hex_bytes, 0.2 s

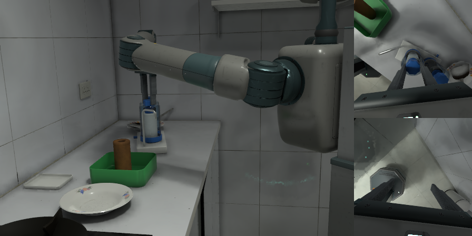R 577 300 1559, 0 100 0, 84 0 55, 128. L -126 250 1531, 0 100 0, -65 0 76, 46. Base. Camera 459, -1 21 98, 100 4 0

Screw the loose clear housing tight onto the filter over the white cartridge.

8008008008008008000007FC8038078027FBCF2B7B800800800
